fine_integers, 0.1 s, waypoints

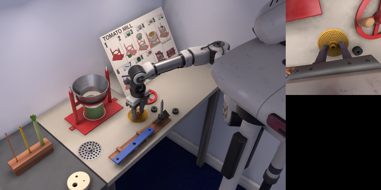R 656 145 837, 0 0 -100, 28 -96 0, 40. Base. Camera -165 674 1802, 62 -42 -66, -56 -83 0
65586,14494,83673,31053,4483,68,4023,0,0,0

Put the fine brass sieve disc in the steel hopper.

65657,14463,83746,31078,4346,74,23,39,7,-8
